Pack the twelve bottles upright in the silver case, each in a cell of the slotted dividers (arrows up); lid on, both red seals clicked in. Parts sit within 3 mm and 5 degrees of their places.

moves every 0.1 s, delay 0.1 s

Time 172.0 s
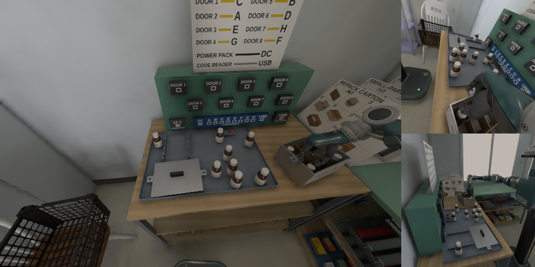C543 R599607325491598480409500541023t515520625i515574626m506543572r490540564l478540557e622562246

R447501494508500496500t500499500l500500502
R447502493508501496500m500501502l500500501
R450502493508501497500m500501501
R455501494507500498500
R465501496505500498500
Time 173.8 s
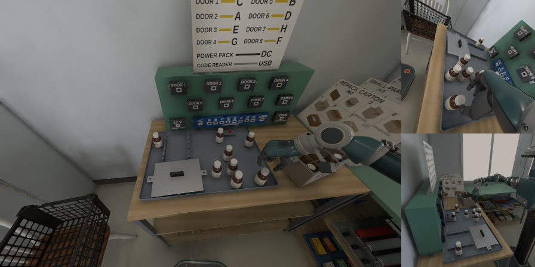C543 R563613322500600500409500542025t515519625i515575626m506544574r490540566l479539559e623563242

R499517499t500506500i500494500e500499501
R499513499i500494500
R499506499t500505500i500493500
Rt500505500i500493500
Ri500493500
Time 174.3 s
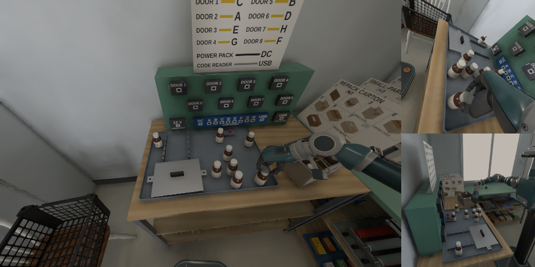C543 R563619322500600500409500542014t515526625i515566626m506544574r490540566l479539559e623563242

Rt500504499i500494498
R499500499t501512497i502487496m500500498r500500498l500500498
Rt502520494i503481493m500500497r500500497
Rt502522493i503479493m500500497r500500497l501500497
Rt502523493i504478492m500500497r500500497l501501497
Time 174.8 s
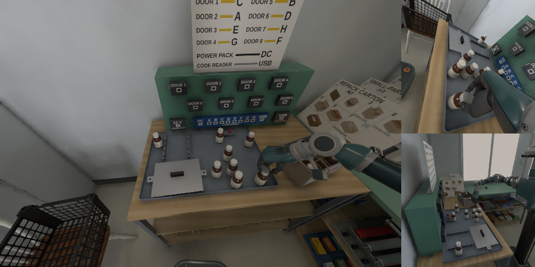C543 R563619322500600500409500542012t515527624i515564625m506544571r490540563l479539557e623563242

R499495499m500500497r500500497
R498487499m500500497r500500497l501501498
R499475500m500500497r500501497l500500498
R500464500
R504457502m500500497r500501497l500500498
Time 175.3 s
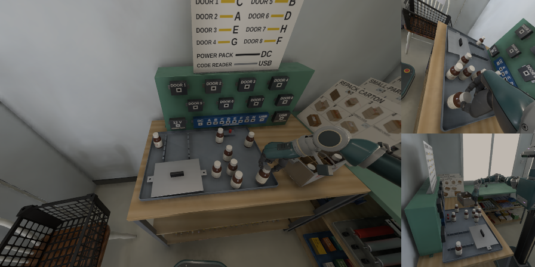C543 R563610322500600500409500542011t515528624i516564626m507544567r490541559l479540553e623561242

R511454504
R521457507m500500497r500501498l500501498
R530464510
R537473513
R542482515t503522493m500501499r499501499l500501500
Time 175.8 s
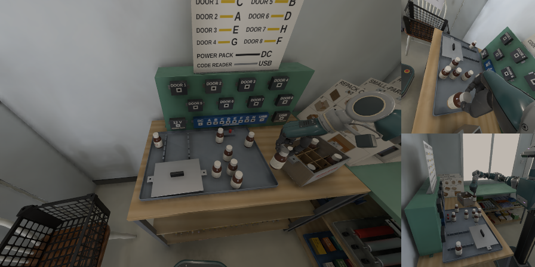C543 R577590327500600500409500542011t515528624i516564626m507544563r490542556l478541551e623559244

R545490516
R545496516
R546499516e497501515
R546500516e496498519
R543499515
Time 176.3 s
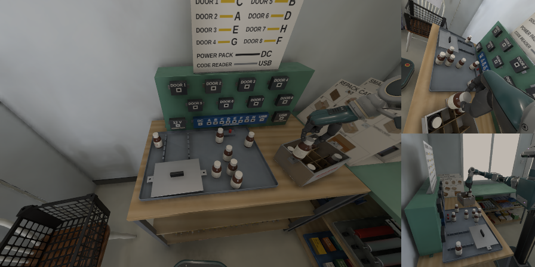C543 R602587337500600500409500542012t515528624i516564626m507545563r489543556l478542551e621560251

R539499514
R531500511
R521500507
R511499503
R504498500
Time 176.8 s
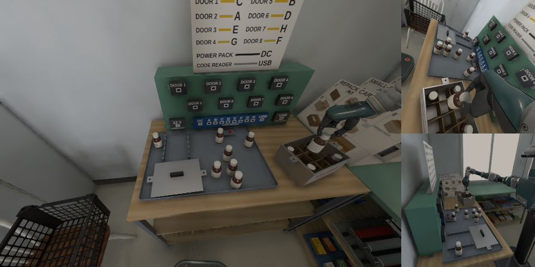C543 R617587342500600500409500542012t515528624i516564626m507545563r489543556l478542551e619560259

R501499499500500500500
hold
hold
R498499499
hold
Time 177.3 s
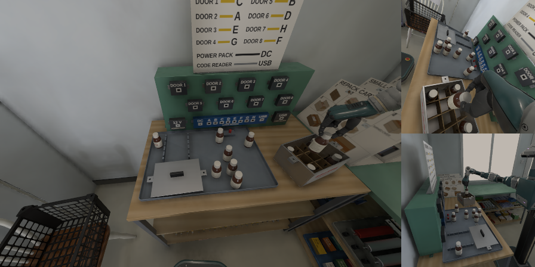C543 R618587342500600500409500541012t515528624i516564626m507545563r489543556l478542551e618560260

hold
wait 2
R499506499
R499515500
R499523500
R498528499501500499500
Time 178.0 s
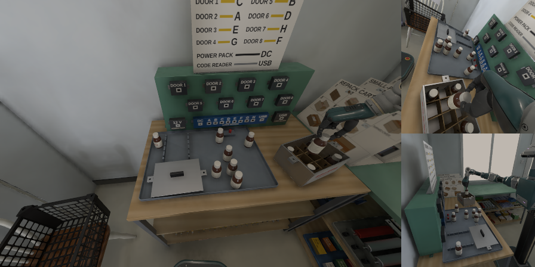C543 R618592343500600500409500542012t515528624i516564626m507545563r489543556l478542551e618561260

R498531498
R499532498
R499532499
R499530499
R499524499
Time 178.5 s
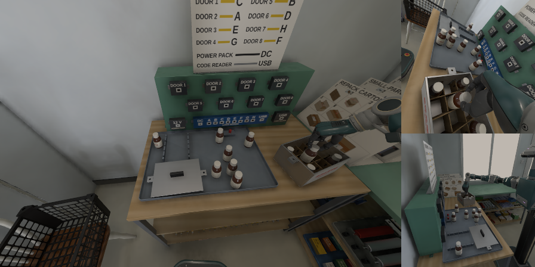C543 R618610343500600501409500542012t515528624i516564626m507545563r489543556l478542551e619567258

R499517498
R498512498
R498508499
R499504499
R499501499
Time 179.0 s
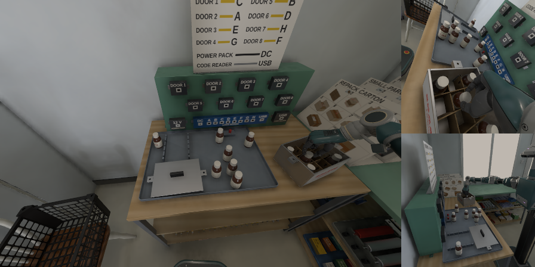C543 R618618343500600501409500542012t515528624i516564626m507545563r489543556l478542551e619569257

hold
hold
Rt504522493
hold
hold
Rt501511497i501489497
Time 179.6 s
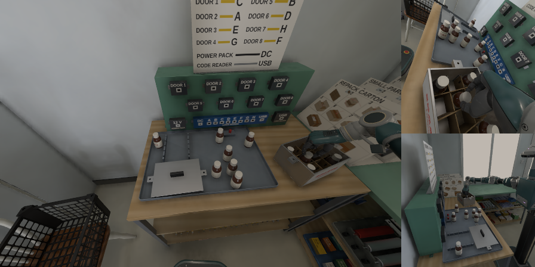C543 R618618343500600501409500542013t516527624i516565626m507545563r489543556l478542551e619569258

Rt499500500i500499500
Rt500499500i500501500
Rt500499500i500501500
Rt500498500i500502500
Rt500498500i500502500
Rt500497500i500503500
Rt500498500i500503500m500499502r500499502l500499501
Rt500499500m500499506r500499504l501498503
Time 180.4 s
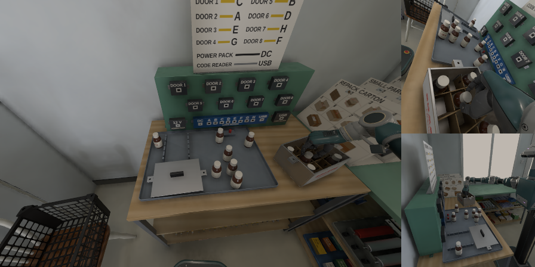C543 R618618343500600501409500542019t515523625i516569626m507545563r489543556l478542551e618569257

Rr500498507l501498506
Rt500501500m500500506l500500504
Ri500499500m500500506l500500502
R499494499r500500502l500500502e500496503
R498486499r500500502
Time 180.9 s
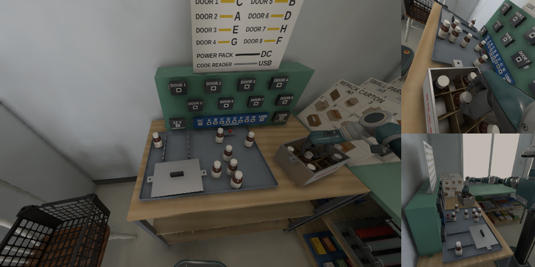C543 R618618343500600501409500542018t515524625i516570626m507544572r490540563l478540557e619568257

R494479502
R487475506r500500502l501500501
R477478513t499496500i499504500
R465486520
R457493525499500500500t500496500l500499501
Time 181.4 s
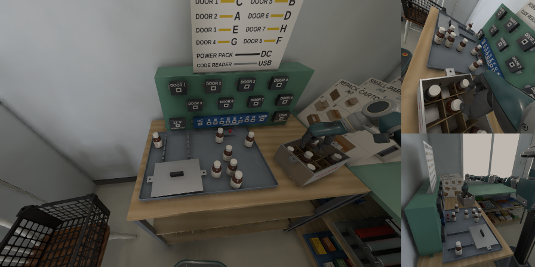C543 R611608347500600501409500542021t515522625i515572626m507544574r490540566l479540559e617566262

R455498528
R454501528i500501499e486503527
R454502527e485502526
R454501526m500500501e483502528
R454501527
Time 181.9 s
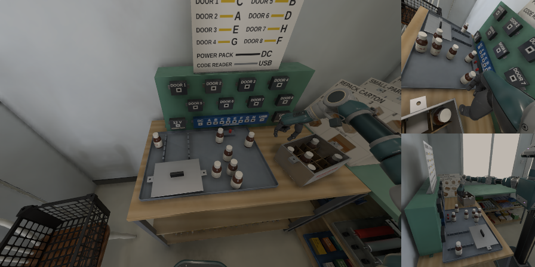C543 R587607362500600500409500542025t515519625i515574625m507544574r490540566l478539560e610568276

R456501526
R459501524
R467500519
R478500512
R488500506
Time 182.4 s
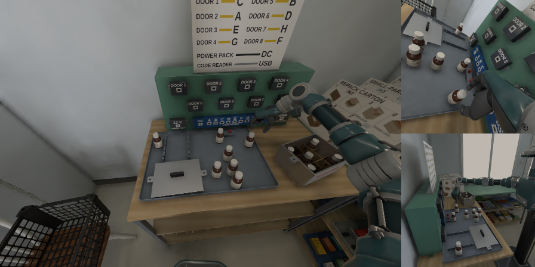C543 R567608375500600500409500542025t515519625i515574625m507544574r490540566l478539560e600569288

R494499502
R497499500
hold
hold
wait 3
R498506499
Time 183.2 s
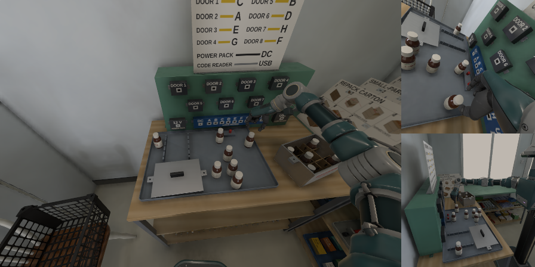C543 R565609377500600500409500542025t515519625i515574625m507544574r490540566l478539560e599569289

R498513498
R499517498
R499517499t500503500i500498500
R499515499t500506500i500496500e498504502
R498513498
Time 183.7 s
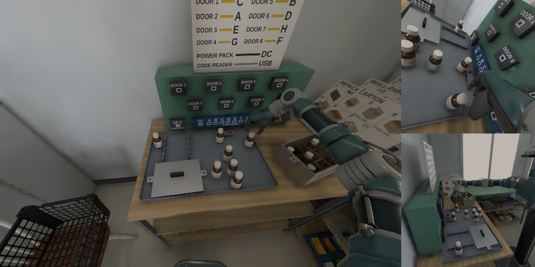C543 R565616377500600500409500542023t515521625i515573625m507544574r490540566l478539560e599573289

R499506498t500505500i500496500
Rt500504500i500496500
R499499499t500504500i500496500
Rt500505500i500496500
Rt499500500i500496500
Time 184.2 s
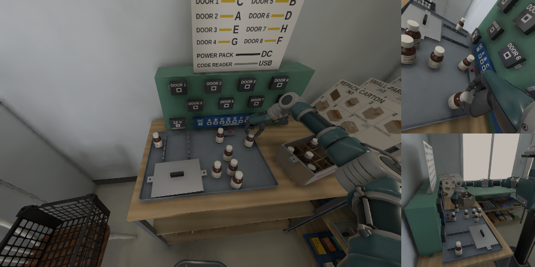C543 R565619376500600500409500542013t515528625i515568625m507544574r490540566l478539560e599573288

Rt500505498i501496499m500500499
Rt501513496i502489497m500500497r500500497l501501498
Rt502522493i503482494
Rt502521493i503481493m500500497r500500497l501501497
Ri502480493m500500497r500500497
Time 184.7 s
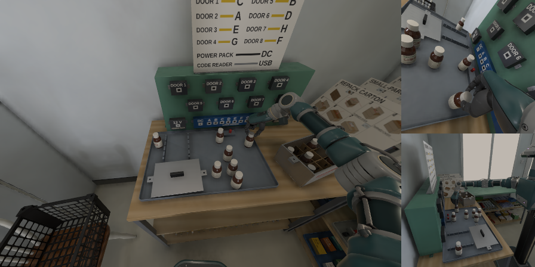C543 R564619376500600500409500542010t515530624i516566625m507544572r490540564l479540558e599573288

Rm500500497l500500498
Rm500500497r500500497l500500498
Ri503481494m500500497l500500498
R499497499m500500497r500501497l500501498
R499490499500501500500
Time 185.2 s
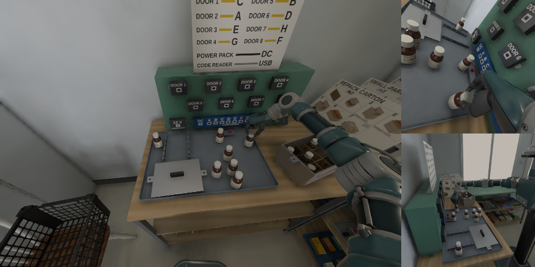C543 R564619376500600500409500542010t515530624i515566625m507544566r490540559l478540554e599573288

R499479499500503500500m500500497r500501498l500501498
R500465498500505500500
R503455495500507500500
R509451489500509500500m500501499r500501499l500501499
R517453482500510500500e518480483
